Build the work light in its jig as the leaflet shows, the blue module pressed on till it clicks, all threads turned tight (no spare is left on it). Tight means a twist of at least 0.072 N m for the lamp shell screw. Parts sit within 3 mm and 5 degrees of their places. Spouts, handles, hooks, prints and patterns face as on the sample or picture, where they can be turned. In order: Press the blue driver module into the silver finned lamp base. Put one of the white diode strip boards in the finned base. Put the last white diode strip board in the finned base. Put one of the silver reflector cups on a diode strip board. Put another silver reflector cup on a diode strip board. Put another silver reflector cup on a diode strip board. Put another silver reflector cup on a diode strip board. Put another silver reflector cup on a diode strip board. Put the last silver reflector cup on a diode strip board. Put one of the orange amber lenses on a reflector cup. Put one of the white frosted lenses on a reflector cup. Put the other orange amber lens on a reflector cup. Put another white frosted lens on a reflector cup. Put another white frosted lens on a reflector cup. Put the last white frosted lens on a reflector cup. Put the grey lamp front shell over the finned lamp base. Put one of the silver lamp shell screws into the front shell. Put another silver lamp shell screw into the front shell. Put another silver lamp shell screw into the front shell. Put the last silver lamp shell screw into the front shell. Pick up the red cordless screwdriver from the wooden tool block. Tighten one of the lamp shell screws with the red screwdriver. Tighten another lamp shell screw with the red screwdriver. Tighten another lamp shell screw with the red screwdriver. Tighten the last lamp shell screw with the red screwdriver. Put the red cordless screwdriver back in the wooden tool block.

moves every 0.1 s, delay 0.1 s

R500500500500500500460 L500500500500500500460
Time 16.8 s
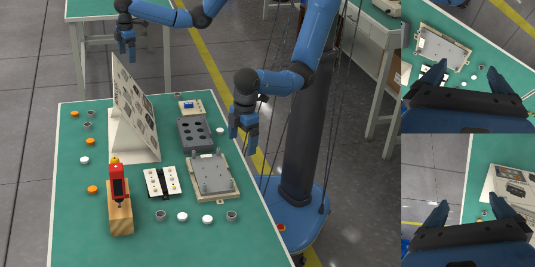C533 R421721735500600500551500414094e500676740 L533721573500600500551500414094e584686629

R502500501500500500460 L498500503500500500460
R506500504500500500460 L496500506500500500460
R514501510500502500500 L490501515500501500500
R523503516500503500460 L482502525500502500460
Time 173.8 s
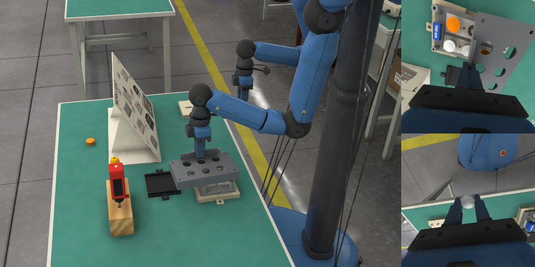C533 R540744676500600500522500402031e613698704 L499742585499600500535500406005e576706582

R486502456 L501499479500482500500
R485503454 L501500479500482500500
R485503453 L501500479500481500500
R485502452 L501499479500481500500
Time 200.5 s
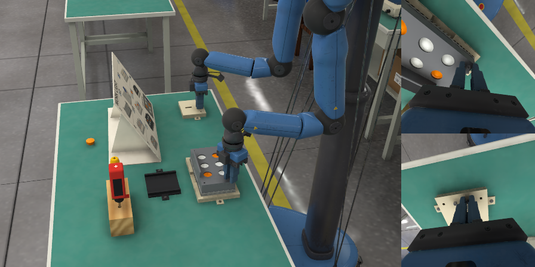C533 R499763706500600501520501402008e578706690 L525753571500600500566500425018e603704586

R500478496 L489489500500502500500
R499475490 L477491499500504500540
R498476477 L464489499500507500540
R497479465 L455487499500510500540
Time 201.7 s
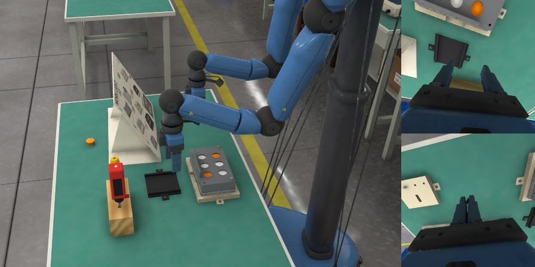C533 R495748658500600501520501402008e569705686 L472734568500600500528500404064e548698578

R496500447 L452475492500508500500
R495500447 L455472490500503501500
R495501447 L457470487500501501500
R496500448 L459468485
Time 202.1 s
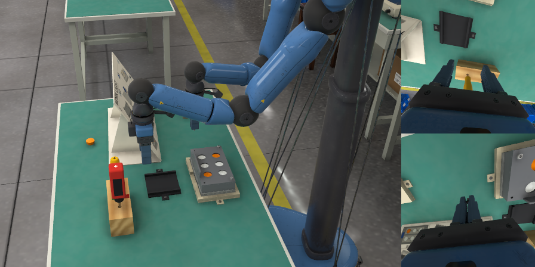C533 R494748635500600501520501402008e560703677 L452723563500600500520500402064e527686574

R496500451 L463465482
R497500456 L468464478
R498500466 L475466472
R498500475 L484471467
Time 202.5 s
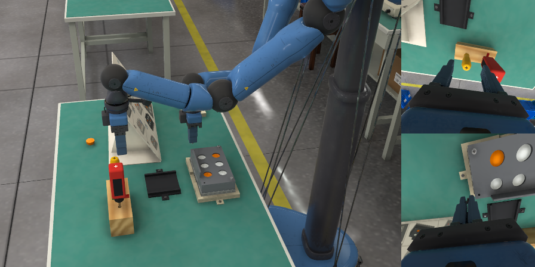C533 R492748616500600501520501402008e553699667 L437707553500600500520500402064e513670568

R499500485 L495482463
R500499494499500500500 L504495463
R501499498 L507508471
L506516482
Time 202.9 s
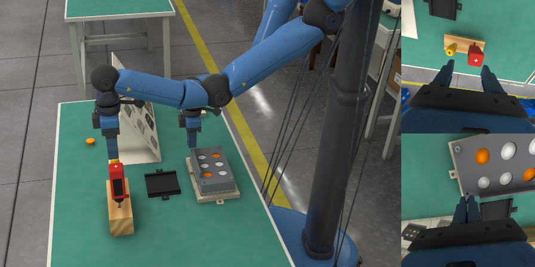C533 R492748611500600500520500402008e551698665 L437705537500600500520500402064e511665560

L504515492
L502509498
hold
L500500500
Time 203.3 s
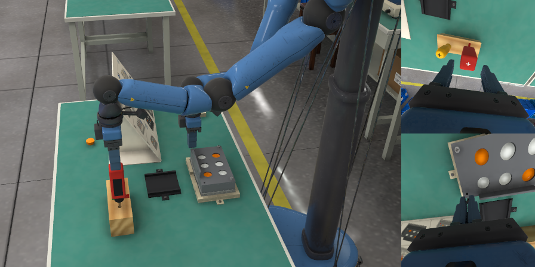C533 R492748612500600500520500402008e551698665 L438709535500600500520500402064e513667559

hold
R500500500
hold
R503500501
R506501502
R505504502
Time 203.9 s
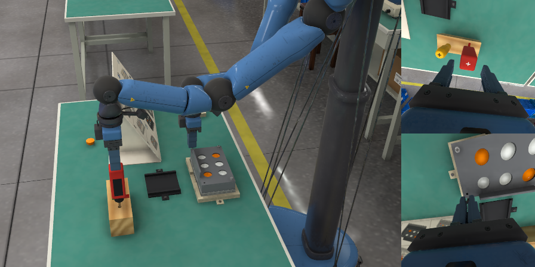C533 R493748612500600500520500402008e552698665 L438709535500600500520500402064e513667559

R503507501
R501507500
R501504500
R500502500
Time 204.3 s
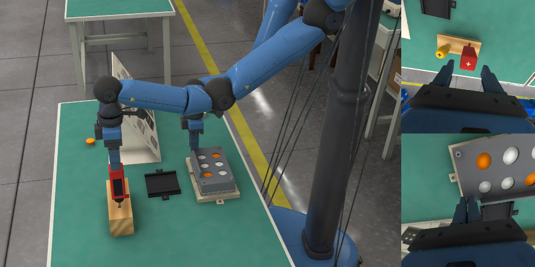C533 R494751612500600500520500402008e553699666 L438709535500600500520500402064e513667559

hold
hold
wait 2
R500500500
R500502500
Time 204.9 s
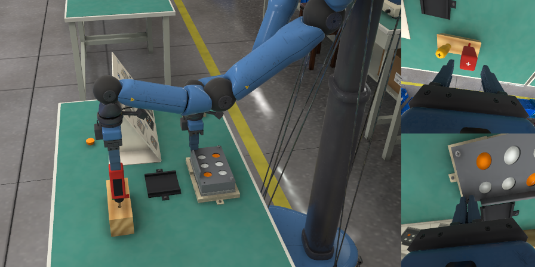C533 R494751612500600500520500402008e553699666 L438709535500600500520500402064e513667559

R500503500
hold
R500500501
hold
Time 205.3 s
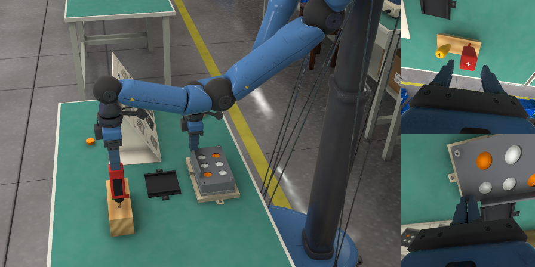C533 R494752612500600500520500402008e553699666 L438709535500600500520500402064e513667559

hold
R500503500
R500505500500500500510
R501503500500500500509
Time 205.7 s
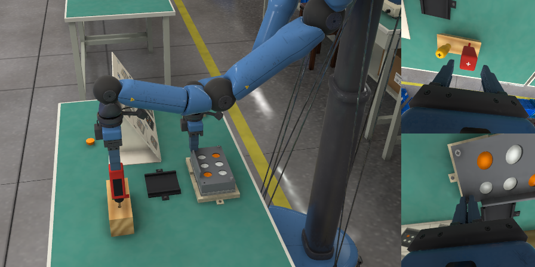C533 R494753612500600500520500402008e553699666 L438709535500600500520500402064e513667559

hold
R500500500
R500499500
R500494500
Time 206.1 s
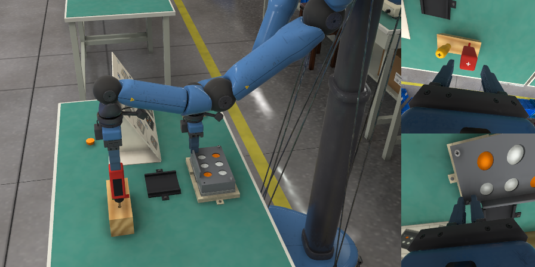C533 R494754612500600500520500402017e553699666 L438709535500600500520500402064e513667559

R500489501
R500485507
R501484515
R502487529500502500500
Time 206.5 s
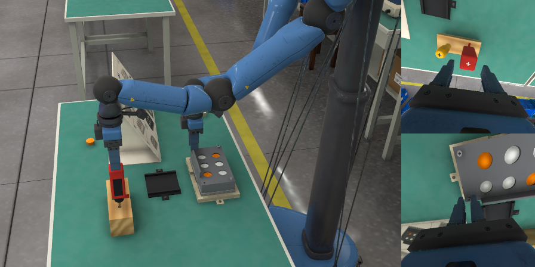C533 R494749614500600500520500402017e554699668 L438709535500600500520500402064e513667559

R502490542500503500500
R501494548500503500500
R501497549500504500500
R502499550501504500500
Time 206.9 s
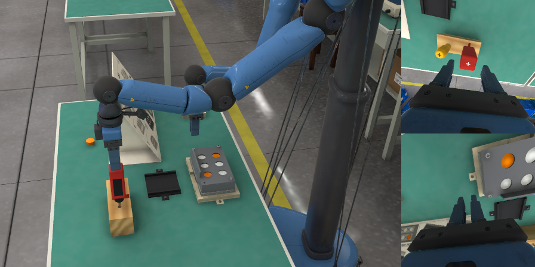C533 R494745633500600500516500401017e560703678 L438709535500600500520500402064e513667559

R502499551501504500500
R502500552500504500500
R502501553500504500500
R501501554501504500500
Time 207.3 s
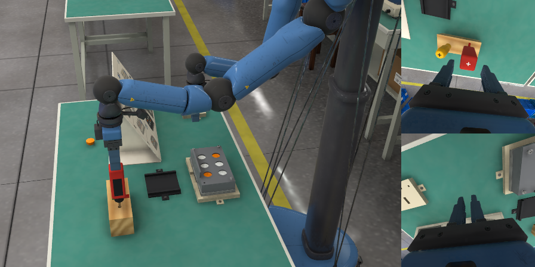C533 R495745656500600499510499400017e568705686 L438709535500600500520500402064e513667559

R501501555501504500500
R501502555501504500500
R501503554501504500500
R501504554501504500500
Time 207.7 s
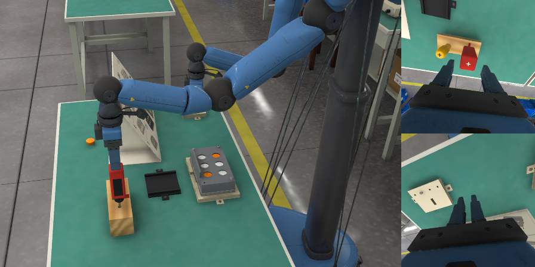C533 R495745680500600499503499400017e573706690 L438709535500600500520500402064e513667559

R502506554501504500500
R501509552501504500500
R501512548501504500500
R500514538501503500500
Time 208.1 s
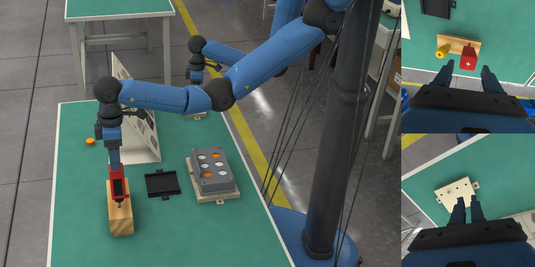C533 R496748703500600499497499400017e573706691 L438709535500600500520500402064e513667559

R500515527501502500500
R500512515
R500508505
hold
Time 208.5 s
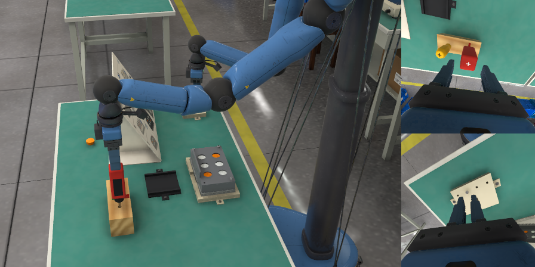C533 R496754713500600500495500400017e572706692 L438709535500600500520500402064e513667559

R500501500
hold
hold
hold
L500505500
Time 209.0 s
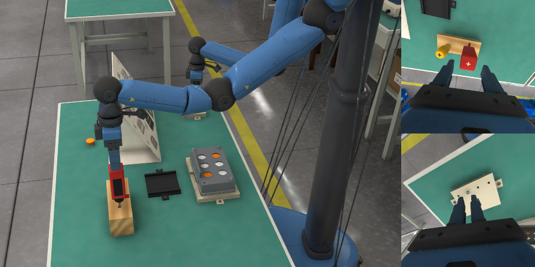C533 R496755713500600500495500400017e572706692 L438709535500600500520500402064e513667559

L501513500
R501503499 L501526500
R503508499 L500537500
R504516500500501500500 L500542500
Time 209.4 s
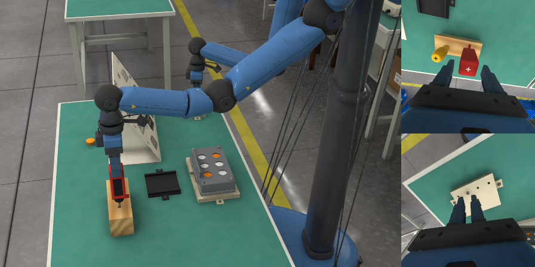C533 R496757713500600500495500400017e573706692 L438720535500600500520500402064e514668560

R503522500 L500540500
R502518500 L500529500
R501511500 L500515500
L500505500
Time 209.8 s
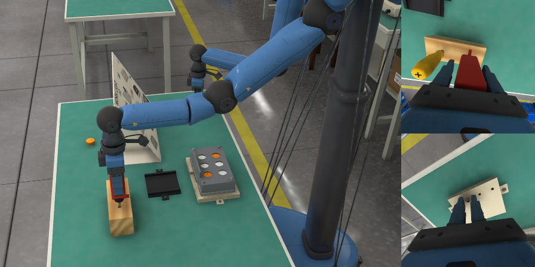C533 R497764713500600500494500400017e574706691 L438733535500600500520500402064e514669560

L501501500
hold
R500500500500500500483 L500500500501499500460
L500500500501499500460
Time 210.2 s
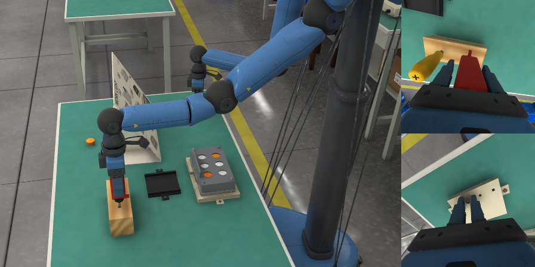C533 R497765713500600500494500400017e574706691 L438734535500600500521500402064e514669560

L500499500500500500460
hold
L500500500500500500460
L501500500500500500460
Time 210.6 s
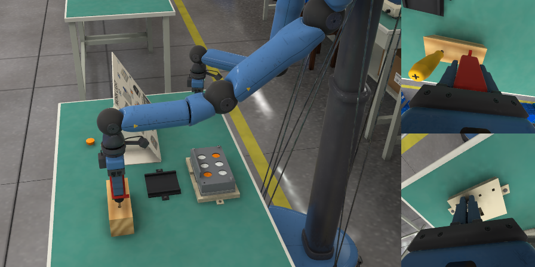C533 R497765713500600500494500400008e574706691 L438734535500600500521500402046e514669560

L500500501500500500490
L500500501500500500490
R500495500 L500495501500500500490
R500488500 L500485500
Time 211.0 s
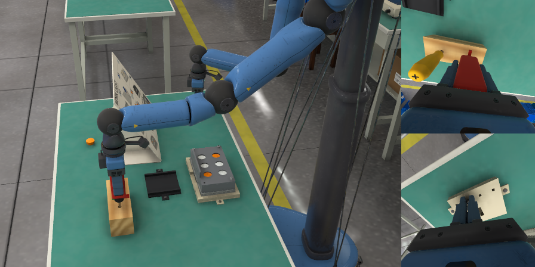C533 R497764713500600500494500400008e574706691 L438733535500600500521500402046e514669560

R499481498 L500474500
R498476495500501501500 L501467500
R493474487500502500500 L501462500
R485475475500503500500 L500458500
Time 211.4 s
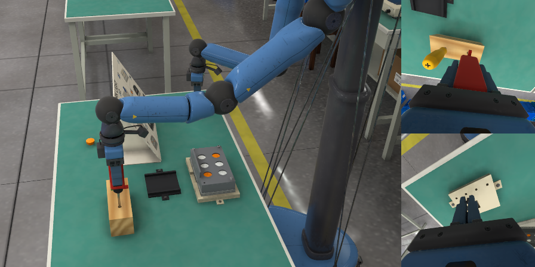C533 R495754710500600500492500400008e573706692 L438720535500600500521500402046e514669560

R479481466500504500500 L501467505
R476488461499504500500 L503484513
R475494458499504500500 L505495519
R474497456499505500500 L506495522500499500500
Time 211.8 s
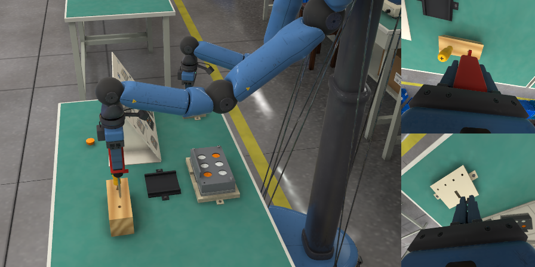C533 R485748693500600501486501401008e564705690 L439711540500600500521500402046e514670562

R473498455499505500500 L506495518
R473499454499505500500 L504496511
R473500454500505501500
R472500453500505501500
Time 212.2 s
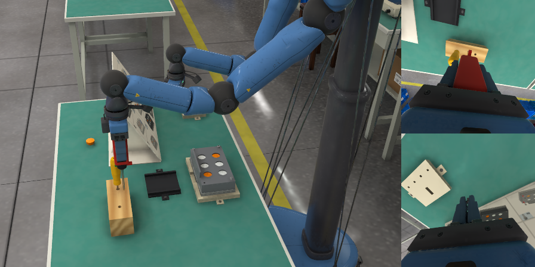C533 R473748672500600501479501402008e551701685 L441710546500600500522500402046e516673565

R473499454499505500500 L500499500
R474499456499504500500
R477500462499504501500
R482499470499503501500
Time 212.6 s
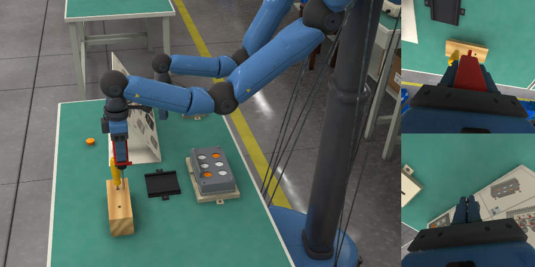C533 R462748653500600500472500404008e538695677 L441710545500600500522500402046e516672565

R488499480
R493499488500501500500
R497499495
R499499499
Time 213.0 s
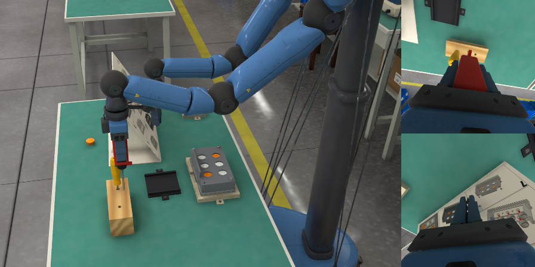C533 R458748646500600500470500405008e533692673 L441710545500600500522500402046e516672565

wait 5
R501499501
hold
hold
hold
R501497500 L501496500
R501491500e501492500 L501490500e499491500
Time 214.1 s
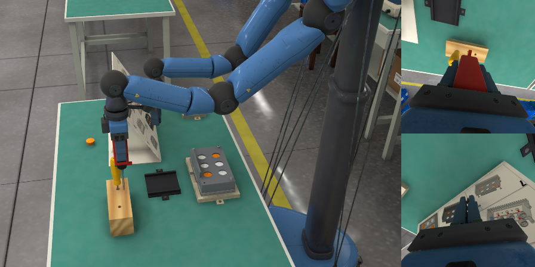C533 R458747647500600500470500405008e533692674 L441710545500600500522500402046e516672565

R501483500e500483500 L500482500e499482500
R500477500e500479500 L501475500e499478500
R501474500e500480500 L502473501e499478500
R501476500e500480500 L501475500e499479500
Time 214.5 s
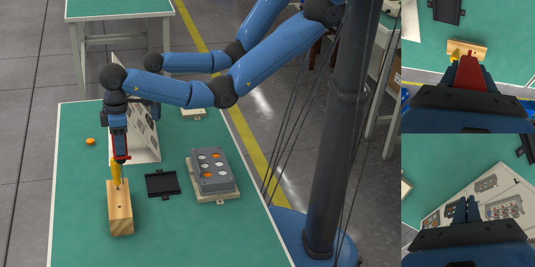C533 R458739647500600500470500405008e533684674 L441702545500600500522500402046e515664565

R501481500e500480500 L500479500e499479500
R500483500e500480500 L500482500e500480500
R500486501e501480500 L500485500e501481500
hold
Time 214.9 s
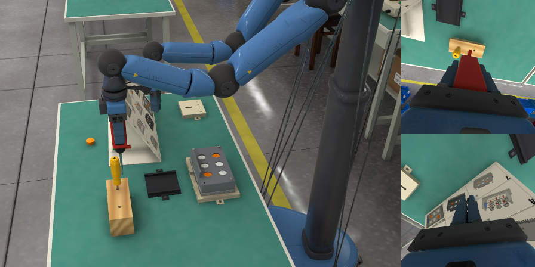C533 R458730646500600500470500405008e533675674 L441693545500600500522500402046e515655565

R501499500
R501499500 L501499501
hold
hold
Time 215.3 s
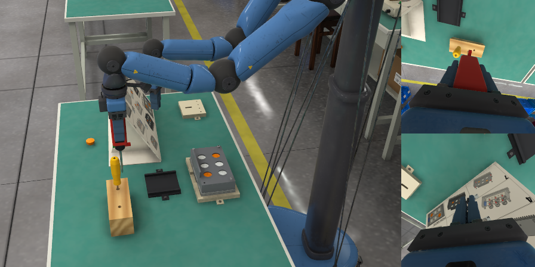C533 R458730647500600500470500405008e533674674 L441692545500600500522500402046e516655565

B500500501
B497501508
B491503521
B485505535
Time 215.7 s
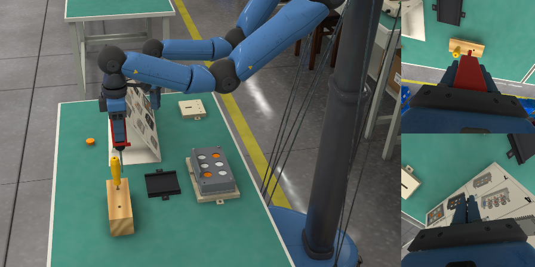C533 R458730644500600500472500404008e534674671 L443693543500600500523500403046e519655562

B480507548
B475509558
B472510566
B471509569
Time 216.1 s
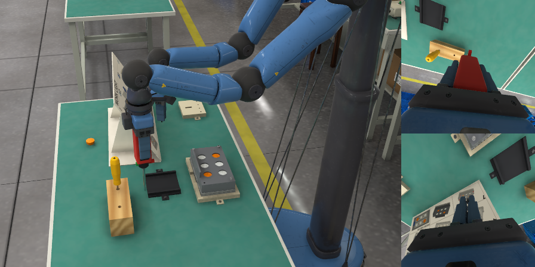C533 R469730619500600500487500401008e540674656 L469693516500600500539500408046e544655546

B471508570
L500497503 B472508567
B475508561
B478507552
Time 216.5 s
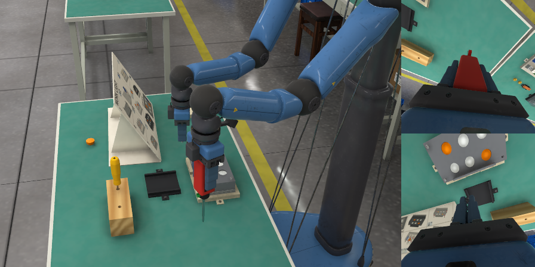C533 R489730588500600500508500400008e550674640 L512692488500600500557500418046e577655533

B483506541
B489504529
B495502514
hold
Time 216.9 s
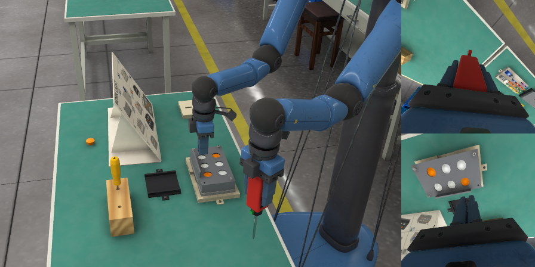C533 R503729574499600500520501402008e555674634 L537692477499600500566501425046e593655530

hold
hold
hold
hold
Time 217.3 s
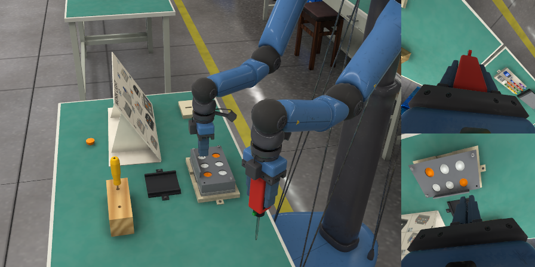C533 R501730574500600500520500402008e555674634 L535692477500600500566500425046e592655530

R503501499
R501505498
R499512495
R498520492
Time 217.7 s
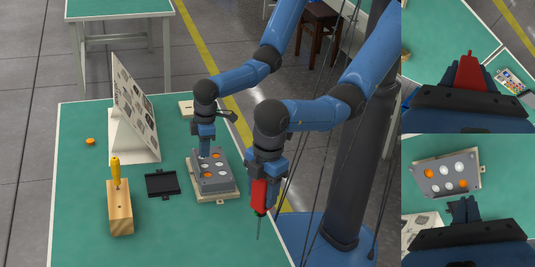C533 R503731573500600500520500402008e555673633 L537692477500600500566500425046e592655530

R498527490
R498528488
R500524490
R500517492
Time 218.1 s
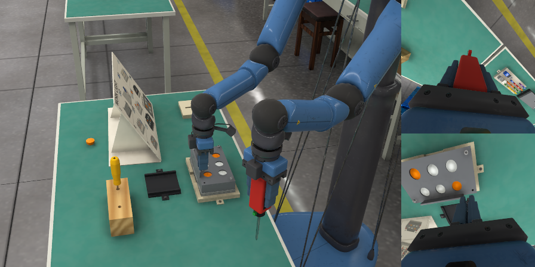C533 R501743568500600501520501402008e552669628 L536692477500600500566500425046e592655530

R500510496
R500504499
hold
hold
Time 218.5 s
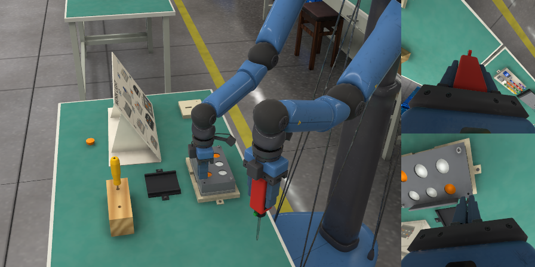C533 R501748567500600500520500402008e551668626 L536692477500600500566500425046e592655530

hold
hold
hold
R500500500
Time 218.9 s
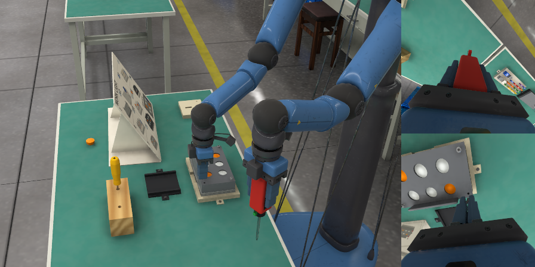C533 R501747567500600500520500402008e551668626 L536692477500600500566500425046e592655530

R501500500
R503500500500499500500
R506501500
R505505500499499500500
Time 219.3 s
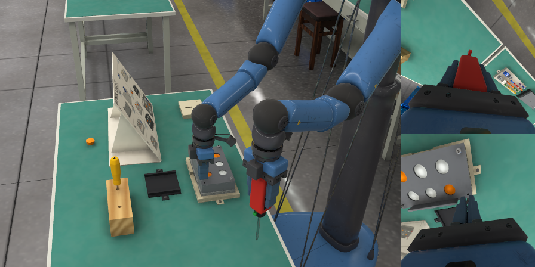C533 R502748566500600500520500402008e551668626 L536692477500600500566500425046e592655530

R503508500
R501507501
R500504500
R500502500
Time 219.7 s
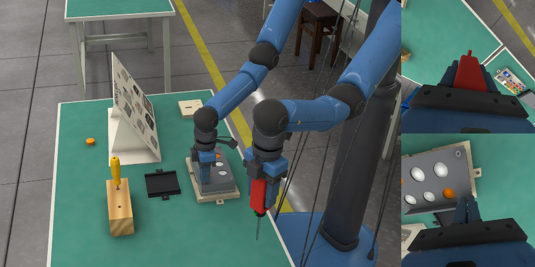C533 R503751566500600499521499402008e551668626 L536692477500600500566500425046e592655530

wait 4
R500499501
hold
hold
hold
R500501500
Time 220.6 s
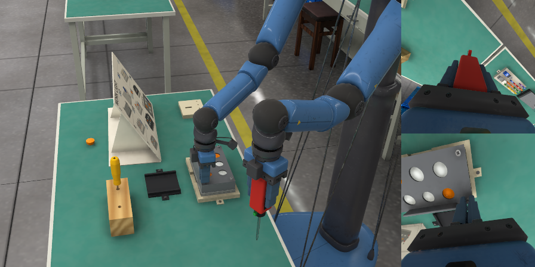C533 R503751567500600499521499402008e551668626 L536692477500600500566500425046e592655530

R500503500
hold
hold
hold
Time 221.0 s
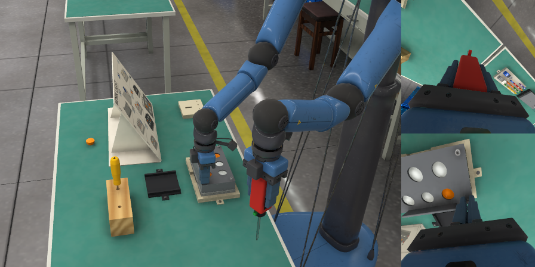C533 R503752566500600500521500402008e551667625 L536692477500600500566500425046e592655530

R500503501
R500505501500500500510
R501503500
hold
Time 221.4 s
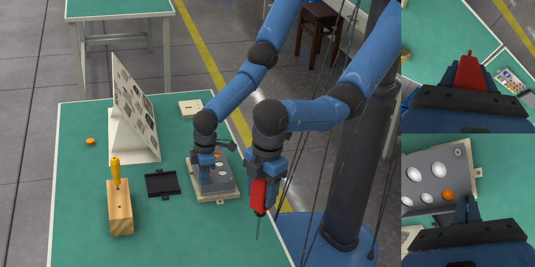C533 R503754567500600500521500402008e550667625 L536692477500600500566500425046e592655530

hold
hold
hold
R500499501 L500498501
R500494501 L497498504
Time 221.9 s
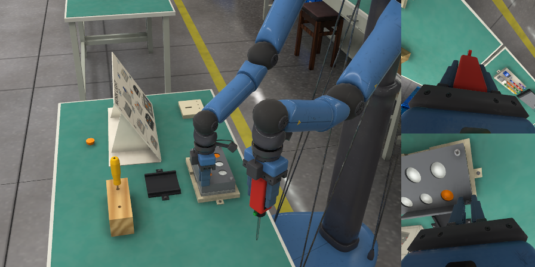C533 R503754566500600500521500402018e550667625 L536692477500600500566500425046e592655530

R500488501 L492498510
R499485506 L484498520
R498483513 L477498529
R495485526 L473498536
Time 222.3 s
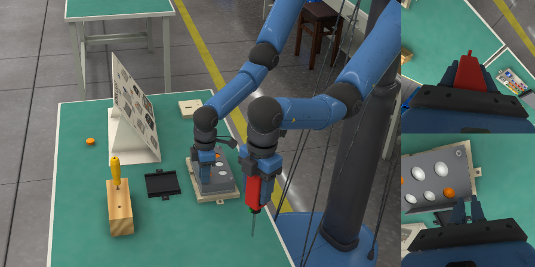C533 R503748568500600500521500402018e553670629 L531692483500600500566500425046e589655534

R493490538 L472498541
R492495545 L472499543
R492498547 L473499544
R494500547 L475498544
